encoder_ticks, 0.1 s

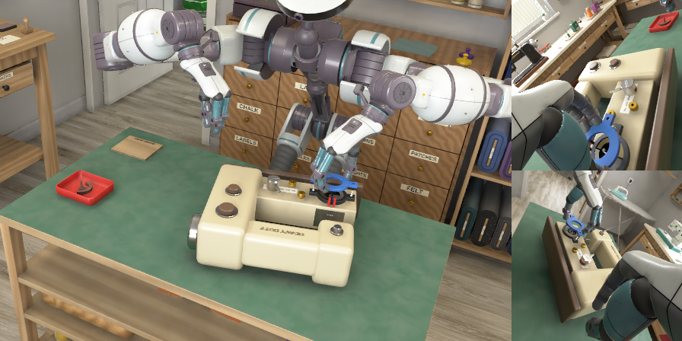R joints 125 44 -62 110 95 -78 4, 686 -60 205, 1 0 -100, 47 89 1, 5, tips 22 40 153, 24 77 155, 9 54 93. L joints 150 71 -99 118 91 -63 20, 690 279 153, 2 0 -100, -87 49 -2, 65, tips 21 -12 153, 34 -97 155, 9 -97 155. Torso joints 278. Base. Camera 1873 537 874, -80 -31 -52, -41 91 8
3467,2553,1340,3298,3134,1158,2098,5,22,40,153,24,77,155,9,54,93,3757,2854,925,3387,3083,1336,2273,65,21,-12,153,34,-97,155,9,-97,155,278,0,0,2048

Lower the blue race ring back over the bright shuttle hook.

3466,2562,1343,3298,3138,1152,2088,5,22,40,153,23,77,155,9,54,92,3750,2859,925,3392,3083,1339,2277,50,21,-24,153,33,-92,154,9,-91,154,278,0,0,2048
